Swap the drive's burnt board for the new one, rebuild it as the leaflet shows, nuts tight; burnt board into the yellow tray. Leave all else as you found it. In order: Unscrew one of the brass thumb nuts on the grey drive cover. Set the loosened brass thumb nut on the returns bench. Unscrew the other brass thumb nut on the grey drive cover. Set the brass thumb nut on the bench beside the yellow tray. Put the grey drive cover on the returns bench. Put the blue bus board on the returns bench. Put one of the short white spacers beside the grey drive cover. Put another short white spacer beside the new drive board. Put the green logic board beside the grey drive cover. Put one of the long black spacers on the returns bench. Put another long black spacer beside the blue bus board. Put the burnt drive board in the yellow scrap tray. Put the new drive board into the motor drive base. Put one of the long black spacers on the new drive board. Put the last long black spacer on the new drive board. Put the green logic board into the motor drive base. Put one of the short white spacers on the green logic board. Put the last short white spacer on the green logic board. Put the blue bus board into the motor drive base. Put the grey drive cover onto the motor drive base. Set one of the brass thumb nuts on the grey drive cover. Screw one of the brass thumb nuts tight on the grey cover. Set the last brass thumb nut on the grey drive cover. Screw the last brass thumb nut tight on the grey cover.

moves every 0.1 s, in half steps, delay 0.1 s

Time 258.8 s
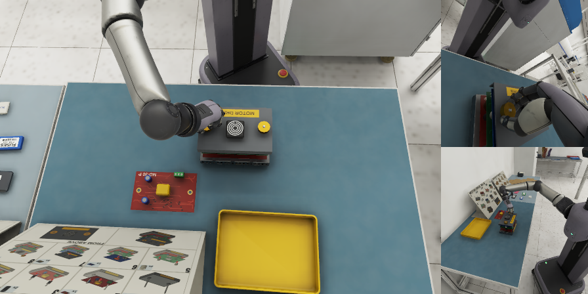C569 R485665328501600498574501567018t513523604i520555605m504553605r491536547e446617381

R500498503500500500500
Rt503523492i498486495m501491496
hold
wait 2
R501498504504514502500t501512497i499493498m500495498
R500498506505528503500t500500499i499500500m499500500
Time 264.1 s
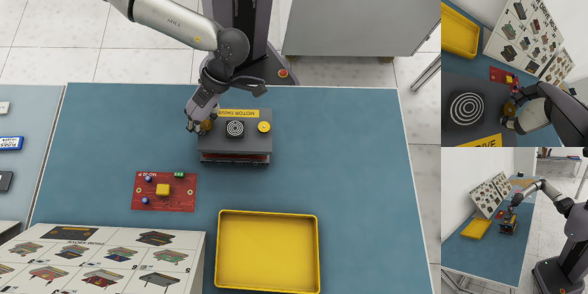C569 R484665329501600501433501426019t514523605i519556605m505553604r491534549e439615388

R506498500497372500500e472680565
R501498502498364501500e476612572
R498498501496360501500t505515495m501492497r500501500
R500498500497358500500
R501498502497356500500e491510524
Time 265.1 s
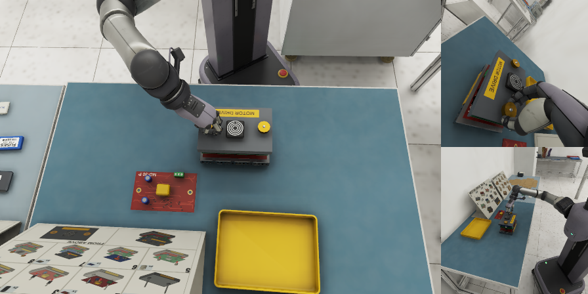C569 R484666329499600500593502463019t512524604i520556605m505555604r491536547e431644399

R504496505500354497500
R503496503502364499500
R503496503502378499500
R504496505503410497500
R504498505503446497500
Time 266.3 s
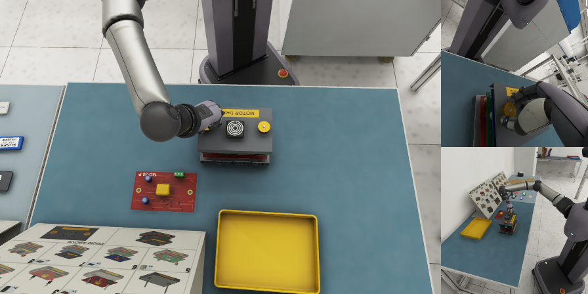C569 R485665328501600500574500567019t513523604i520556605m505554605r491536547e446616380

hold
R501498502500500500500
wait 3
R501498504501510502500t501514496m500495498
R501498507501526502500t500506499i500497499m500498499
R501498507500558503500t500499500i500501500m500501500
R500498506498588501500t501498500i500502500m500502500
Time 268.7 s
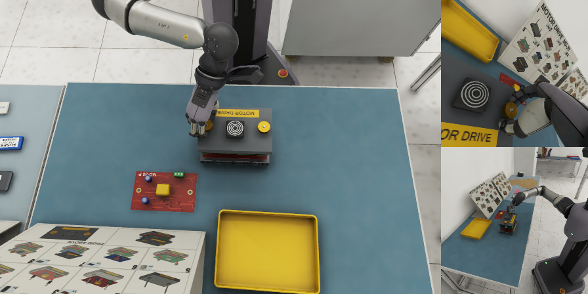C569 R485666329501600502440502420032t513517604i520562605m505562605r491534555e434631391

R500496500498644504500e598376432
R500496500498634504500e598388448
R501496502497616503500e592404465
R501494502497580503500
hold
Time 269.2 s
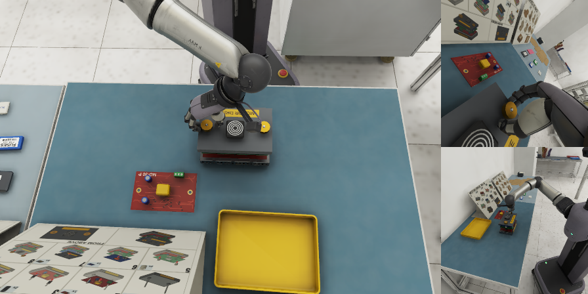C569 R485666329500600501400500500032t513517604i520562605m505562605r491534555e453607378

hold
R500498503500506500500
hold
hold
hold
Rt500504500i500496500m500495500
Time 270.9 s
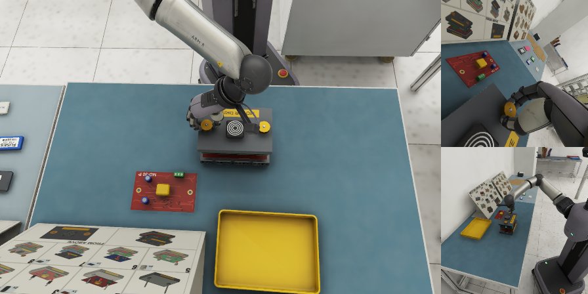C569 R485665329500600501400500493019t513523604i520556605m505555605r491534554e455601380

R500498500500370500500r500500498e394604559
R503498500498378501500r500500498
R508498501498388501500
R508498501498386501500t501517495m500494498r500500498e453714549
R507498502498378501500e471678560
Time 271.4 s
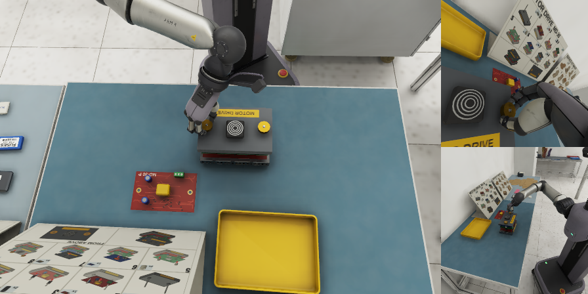C569 R484665329500600501445501416019t512523604i520556605m505554605r491534551e434633392

R501498502497368500500m500491497r500501498e476618572
R500498503498362501500
R500498503498358501500
R501498502499356498500t506515496r500501498e493510522
R504498502499354498500
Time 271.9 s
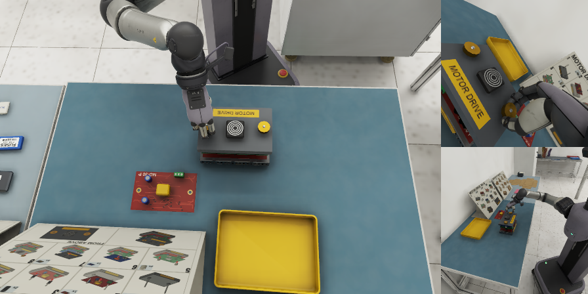C569 R484665329499600501535502406019t511524604i520556605m504555605r491535548e431650402

R504498502500354497500
R505498503500354497500
R504498505502354496500
R504498505502354496500
R501498504503354497500
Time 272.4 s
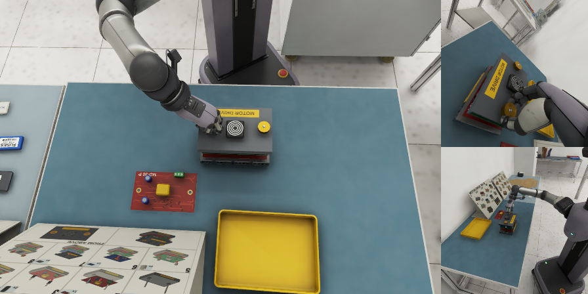C569 R484665329498600500598502481019t513523604i520556605m504554605r491536547e433636394

R503498503503362497500
R503498503502376499500
R504498505502406499500
R504498505502444499500t502517495m501493498
hold
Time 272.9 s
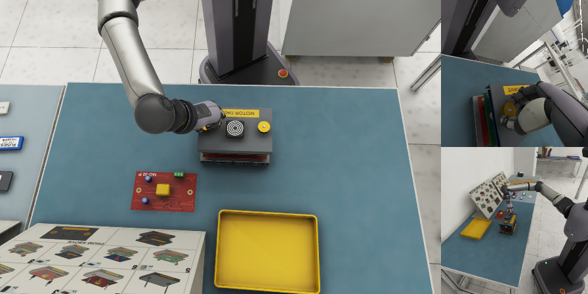C569 R485665328499600499581501558019t513523604i520556605m504553605r491536547e444618382

R501498504
hold
hold
R500498503500500500500
hold
hold
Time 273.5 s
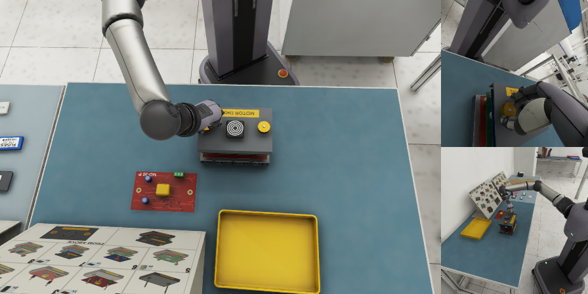C569 R485665328500600499574500567019t513523604i520556605m506554605r491536547e446616380

hold
R501498504504512502500t502513496i499493498m500494497
R501500504504526502500t501505499i499497499m500498499
R501500504504558502500t500499500i500501500m500501500
R501498504501588502500t501498500i500502500m500502500
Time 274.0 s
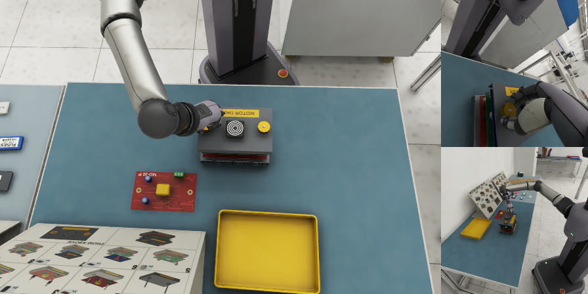C569 R485665328500600499579500561020t512523604i520556605m506555605r491536547e445617381

R502500506501616502500t501497500i500503500m500503500
R504500505502632499500t501496500i500504500m500503500e434628577
R506498500500642497500t500496500i500505500m500505499r500499503
R503496500499646498500i500503500r500499504
R500494500499648498500r500500505
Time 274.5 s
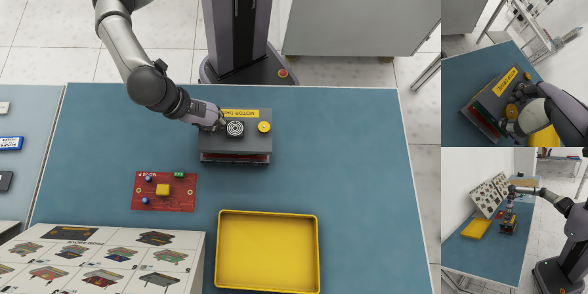C569 R485666329498600501596502473031t513517604i520562605m506561605r491535549e432640397

R500494500499646498500m500501500r500499505
R502494499497646497500r500499504e492536534
R502496499496646498500r500499503
R502496499496646498500r500499502
R502496499497646500500
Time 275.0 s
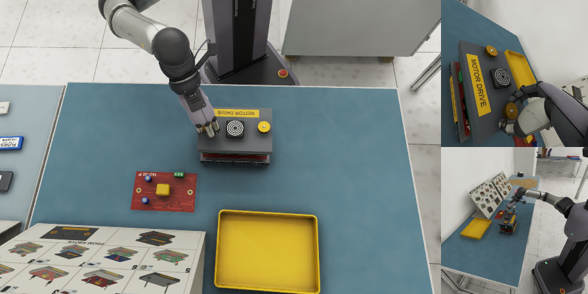C569 R485665329499600502527502404033t513517604i520562605m506563605r491534555e430646402

R503496497497646500500
R503498497496646501500
R502498499496646501500
R500498500496646501500
R500496500497646503500e587378420
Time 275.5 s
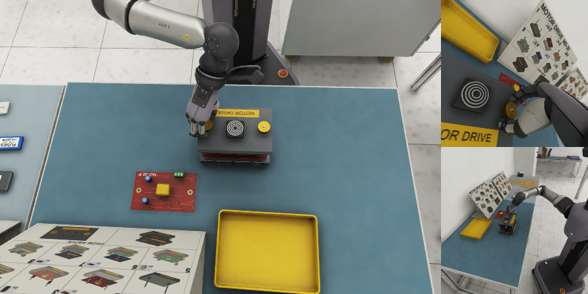C569 R485665329501600502440502420033t513517604i520562605m506563605r491533555e434631391

R503496500497644503500e598378432
R503496500498634504500e601384448
R500494500497616503500e592404465
R498494501497580503500
hold
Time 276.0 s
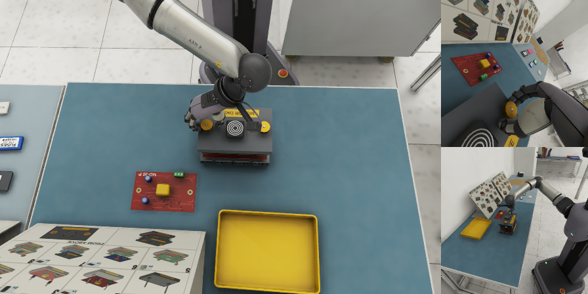C569 R485666329500600501400500500032t513517604i520562605m506562605r491533555e453607378

hold
R501498502
hold
hold
Rt500505500i500495500m500496500
hold
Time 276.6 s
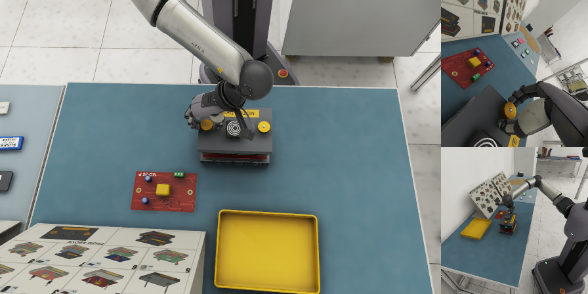C569 R485665329500600500401500512032t513517604i520562605m506562605r491533555e457603377

Rm500495500
Rt500504500i500495500m500495500
Rt500504500i500499500
Rt500499500m500495500
R501498502500494500500t500504499i499497499m500499499e503490503
R501498502500484500500t501510497i499494498m499496498r500501498e502482509
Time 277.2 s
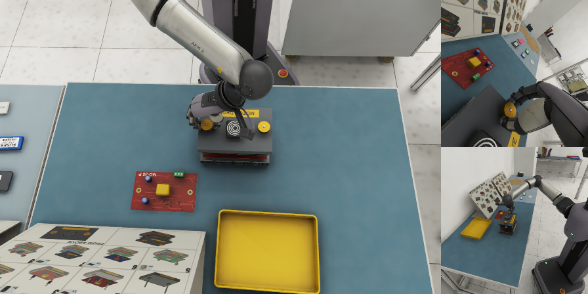C569 R485665329500600500401500512023t513521605i520557605m506556606r491533555e457603377

R501498502500460500500t501513497i499493499r500500497
R501498502500428500500t501511497
R500498500500398500500t501511497m500495498r500500498e434522543
R498498501500376500500i499492498r500500498e404560555
R500498500500372500500t501513496m500495498r500500498e390608560
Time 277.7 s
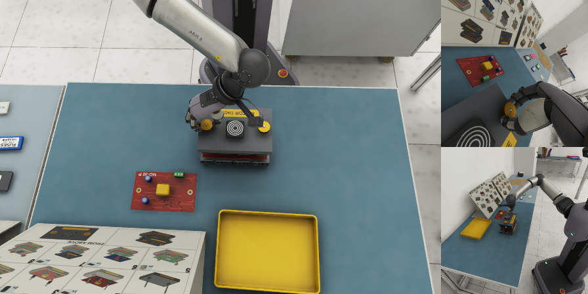C569 R485665329500600500402500478020t513523604i520556606m505556605r491534552e452602381

R504498502500378500500t501516496i499492498m500495499r500500498
R507498502498388501500t500517495r500500498
R508498501498386501500r500501498e453712549
R506500500500378500500i499491497m500495498r500501498e471680560
R501500502500368500500t503515496m500492497e474620573
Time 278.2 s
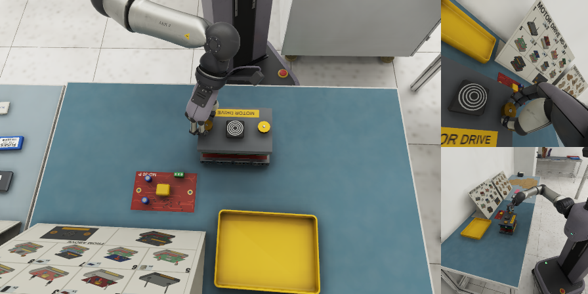C569 R485665329500600501452501412019t511524604i520556606m505556605r491534549e434633392

R498500501498360501500
R498498501497358500500t507515495r500501499
R500498503497356500500e491508524
R501498502499356498500
R504498502500354497500
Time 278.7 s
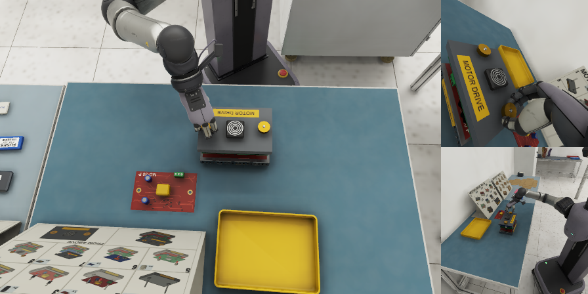C569 R484665329499600501554501416019t512524604i520556605m505555605r491536547e431649402

R504498502500354497500
R504498502502354496500
R503498503502354496500
R503498503503354497500m500495498r500501499
R503498503502364499500
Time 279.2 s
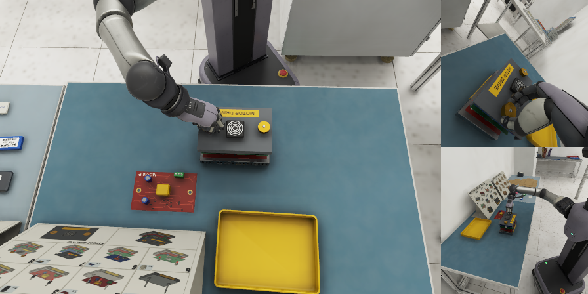C569 R484665329499600500600501502019t512523604i520556605m505554604r491536547e435630391

R503496503502376499500
R504498505503406497500
R504498505503444497500
R504498505502474499500
hold
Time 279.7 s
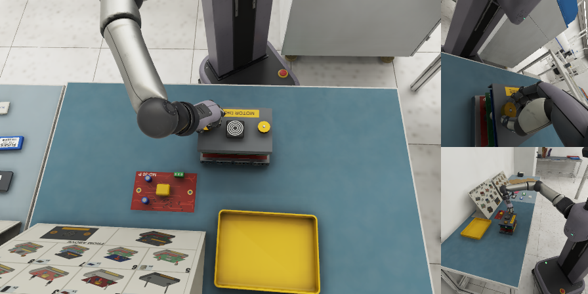C569 R485665328500600500577500564019t513523604i520556605m504554604r491537546e445617381

hold
hold
R501498504501510502500t501511497i499493498m501497499
R501498504501526502500t500503500i500498500m500499500
R501498504501558502500t500499500i500501500m500501500
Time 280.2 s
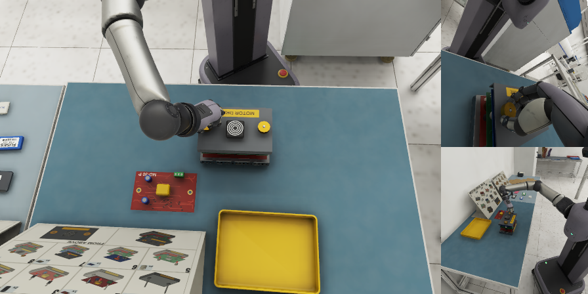C569 R485665328500600499575500566019t513523604i520556605m505554604r491537546e446617380

R501498504501590502500t501498500i500503500m499502500
R503500503502616499500t501497500i500504500m500503500
R504498502502632499500t501497500i500504500m500503500
R506498500500640497500e454636575
R506496500499644498500m500501499
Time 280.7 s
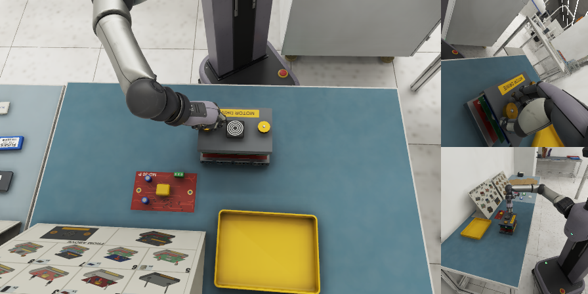C569 R484665329498600500600502502028t512519604i520560605m505559605r491537546e433636394

R503496500499646498500t500499500i500501500m500501500r500499502
R500494500499646498500t500499500r500499504
R499494498497646497500m501502501r500499504
R500496500496646498500t500499500r500499504e496506511
R502496499496646498500r500499504
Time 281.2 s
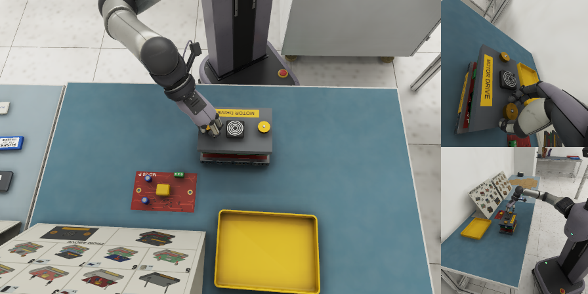C569 R485665329499600502555502416031t512518604i520561605m505561605r491535550e430647403

R502496499497646500500r500499504
R503496497497646500500r500499504
R503498497496646501500
R502498499496646501500
R500496500496646501500
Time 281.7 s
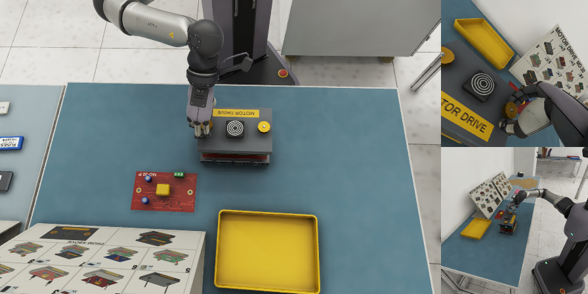C569 R485665329500600502467502406031t512517604i520561605m505562605r491534555e432636395

R500496500497646503500e586374422
R503496500498644504500e598374432
R503496500498634504500e601382448
R501494502497616503500e593400466
R500494500497580503500
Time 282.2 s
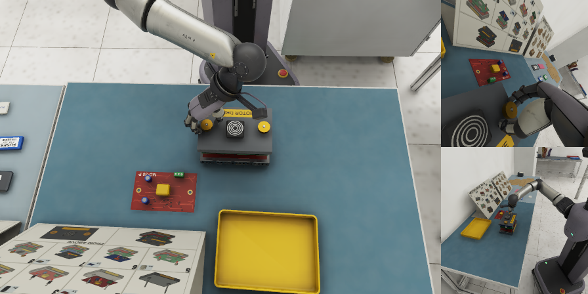C569 R485666329500600501401500486031t512517604i520561605m505562605r491534556e453607378

hold
hold
hold
hold
hold
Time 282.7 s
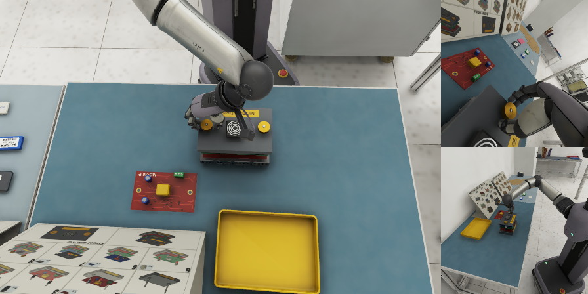C569 R485665329500600500401500512031t512517604i520561605m505562605r491534556e457603377

Rt500504500i500495500m500495500
hold
Rt500504500i500495500m500495500
Rt500503500i500495500m500495500
Rt500503500i499500500m500497500
Rt500501501m500500499
R501498502500494500500t501505499i499496499m500497499r500500499e501492504
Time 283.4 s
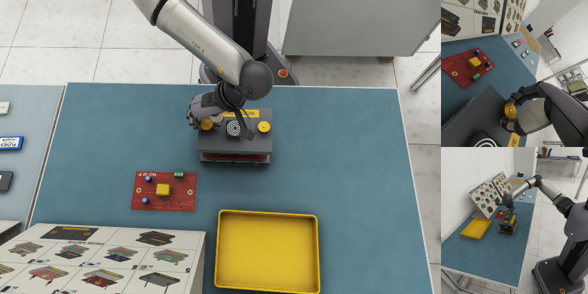C569 R485665329500600500401499512022t512521604i520557606m505556606r491534556e457603377

R501498502500484500500t501511497i499492498m500494497r500500497e501482510
R501498502500460500500
R501496502499428498500t501511497i499492498m499493498
R501496502499398498500r500500498e429524544
R501496502500376500500t501512497r500500498e406558554
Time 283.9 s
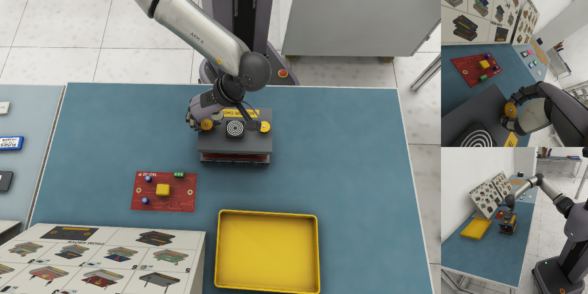C569 R485665329500600500401500486020t513523604i520556605m505555605r491534553e455601380

R501498502500372500500t500514496i499492498m500494498r500500498e391606558
R504498502500378500500t500516495i499491498r500500498
R507498502498388501500t500517495m500494498r500500498
R510498502498386501500r500501498e452712548
R507498502498378501500i499490497r500501498e471680560
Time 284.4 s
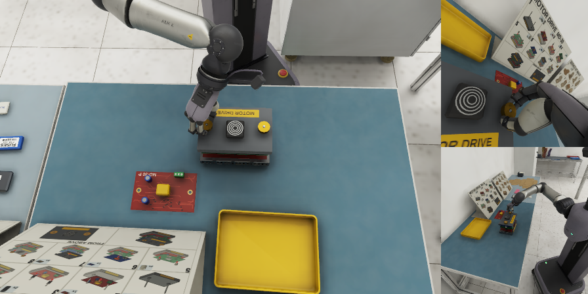C569 R485665329500600501445501416019t512523604i520556606m505555605r491534550e436623390

R501498502498368501500t503515496m500491497r500501498e474614571
R497498503498362501500
R498498501497358500500
R500498503499356498500
R501498502500354497500t505516495r500501499
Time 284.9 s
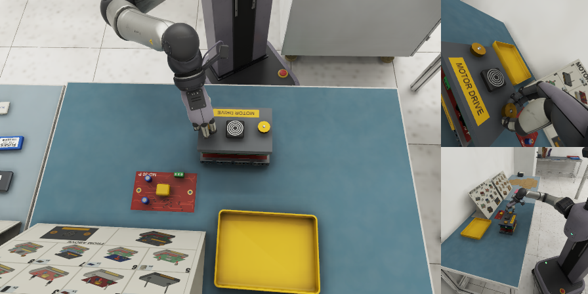C569 R485665329499600501545501411019t510523604i520555605m504555605r491535548e431650402

R501498502500354497500e498452480
R503498503500354497500
R503498503500354497500
R503498503500354497500
R503498503502356499500
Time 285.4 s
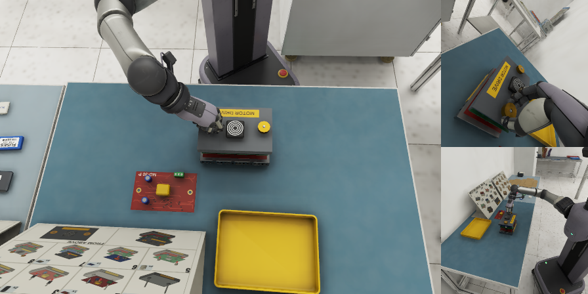C569 R485665329499600500600501492019t512523604i520555605m504554605r491536547e433635394

R503498503502364499500
R503498503502376499500
R503498503503406497500
R503498503503444497500
R503498503503474500500
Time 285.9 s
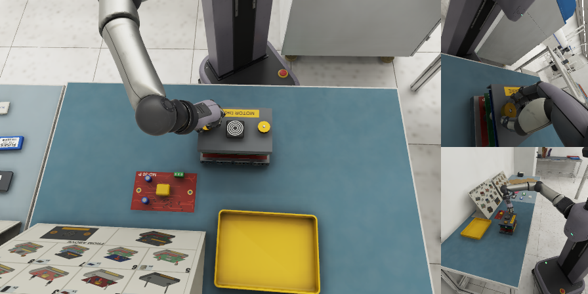C569 R485665329500600499579500561019t512523604i520555605m504554605r491536547e443619382

Rt502516495m501494497
hold
hold
R501498504501510502500t501512497i499493498m500496498
R501498504501526502500t501503500i500498500m500498500
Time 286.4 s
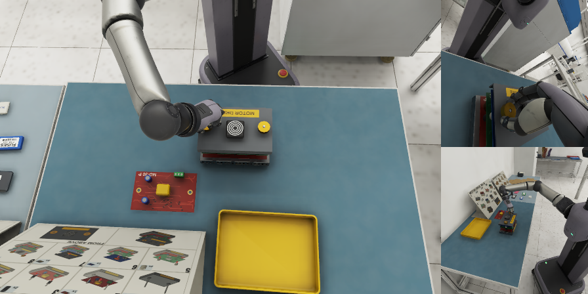C569 R485665329500600500575500566019t512523604i520555605m505554605r491536547e446617380

R501498504501558502500t500499500i500501500m499501500
R500498503501590502500t501498500i500503500m499502500
R501498502500616500500t501497500i500504500m500503500
R504498502502632499500t501496500i500505500m500504500
R506498500500640497500t501496500i500505500m500505500r500499504e453630576
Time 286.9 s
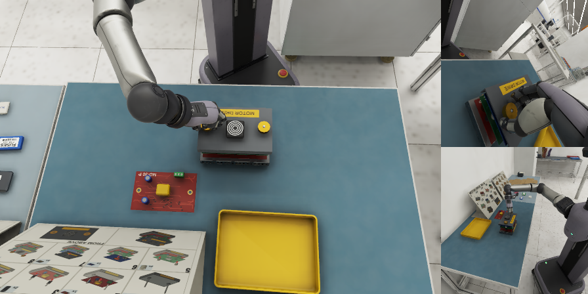C569 R484665329498600500598502521026t512520604i521558606m505559606r491536547e437625388

R506498500499644498500i499503500r500498505
R503496500499646498500m500502500r500498506
R500494500497646500500r500499505
R500494500496646498500r500500504
R502496499496646498500
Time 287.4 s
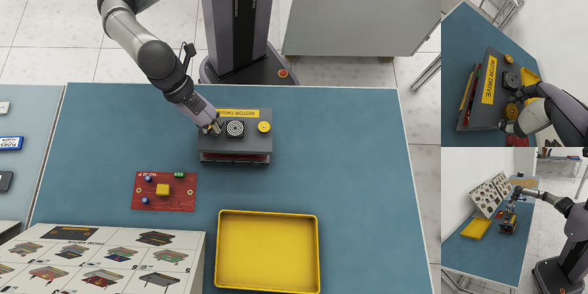C569 R485665329498600501570502429033t513516604i520562606m505562605r491534553e430646401

R502496499496646498500
R502496499496646498500
R502496499497646500500
R503496497497646500500
R502496499496646501500
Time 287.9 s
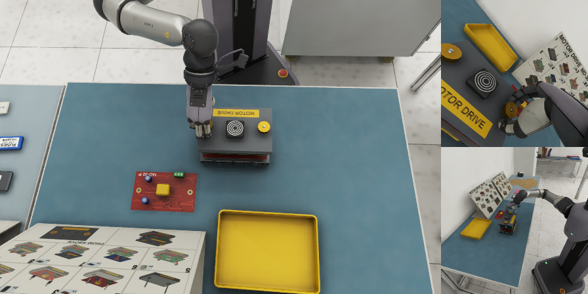C569 R485665329500600502477502403033t513516604i520562606m505562605r491534555e431640398

R502498499496646501500
R502498499497646503500e584382420
R503498500498644504500e595380432
R501494502498634504500e597386449
R498492501497616503500e590402466
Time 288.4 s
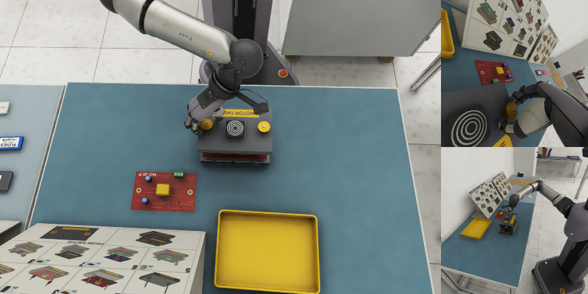C569 R485666329500600502403501477033t513516604i520562606m505562605r491534555e449612380

R498492501497580503500e564434481
hold
hold
hold
hold
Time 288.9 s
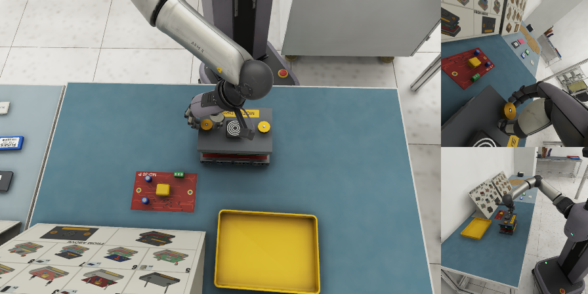C569 R485665329500600500401500512033t513516604i520562606m505562605r491534555e457604377

hold
Rt500505500i500494500m500495500
hold
Ri500494500m500495500
Rt500504500i500494500m500495500
Rt500504500i500499500m501495500
Rt500499500m501495500
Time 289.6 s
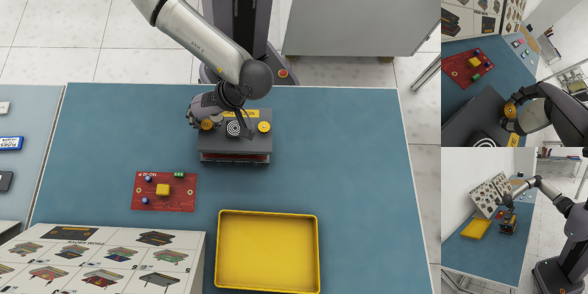C569 R485665329500600500401500512022t513521604i520556606m505556606r491534555e457604377

R503498500500494500500t500502499i500495499m500498499
R503500500500484500500t501509498i499492498m500496498r500500499e501486507
R503500500499460498500t501514497i499490498m499494497r500500497
R503498500499428498500t501515496i499490497m500493497
R501498502500398500500t501516496i499489497e431526542
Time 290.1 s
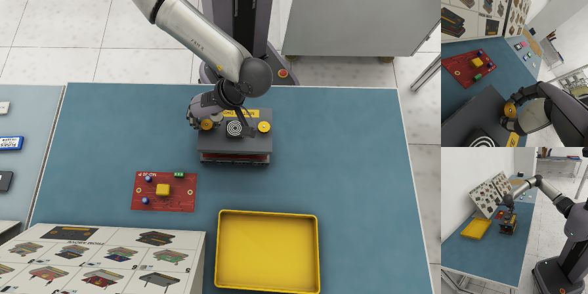C569 R485665329500600500400500504020t513522604i520556606m505555605r491534554e456602378

R501498502500376500500t502516495i498488496m500492497r500500498e406564554
R501498502500368500500i498489497r500500498e394612559
R506498500500372500500r500500498
R508498501498378501500
R510498502497376500500m500495498r500501498e455712555
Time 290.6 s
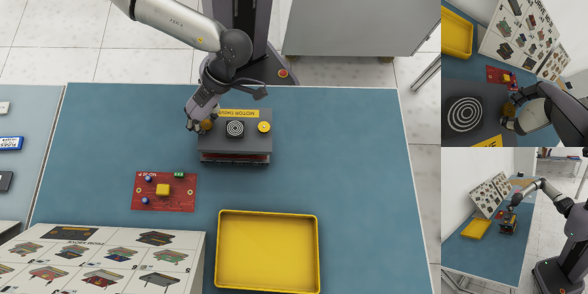C569 R484665329501600501428501431019t514522604i520555606m505553605r491534551e438616389

R507500502497368500500e473668563
R501500502498362501500m500491496r500501498e476602572
R500498503498358501500
R500498503498358501500t507515496r500501498
R501498502499356498500
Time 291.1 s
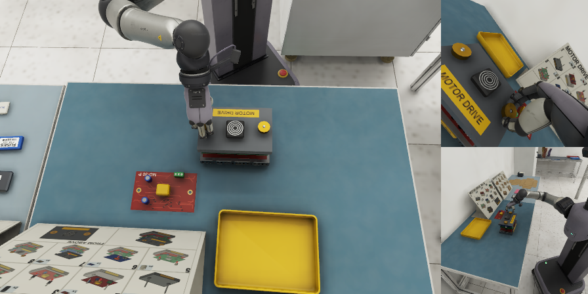C569 R485665329500600501512501401019t510523604i520555606m505555605r491535548e431647400

R503498503499354498500e498474491
R503498503500354497500
R504498505500354497500
R504498505502354496500m500493497
R504498505502354496500
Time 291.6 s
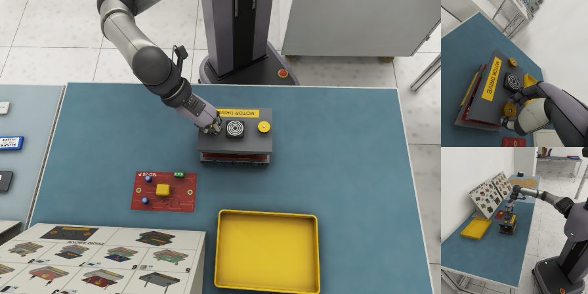C569 R484665329498600500591502458019t513523604i520555606m505554605r491536547e431643399

R503498503503356497500
R501498504502368499500
R503498503502382499500
R503498503502418499500
R503498503502454499500
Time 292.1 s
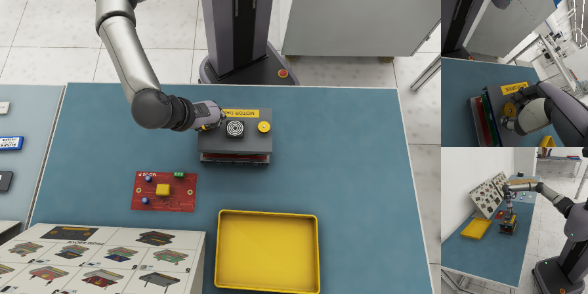C569 R485665329499600499583501556019t513522604i520555606m505554604r491536547e444618382

R501498504i498489496m500494498
hold
hold
hold
R500498503500500500500
hold
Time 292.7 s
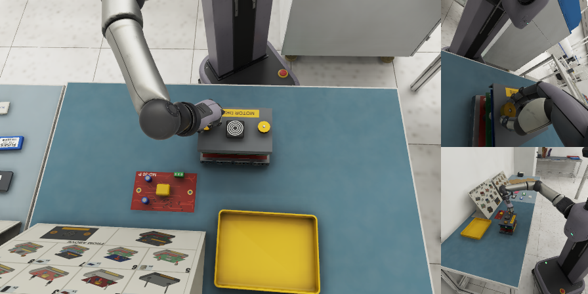C569 R485665329500600499575500567019t513522604i520555606m505554605r491536547e446617380

hold
hold
R500498503504510502500t502511497i499492498m500496499
R501498504504526502500t500502500i500498500m500499500
R501498504504558502500t500499500i500501500m500501500
R501498504501590502500t501497500i500502500m500502500
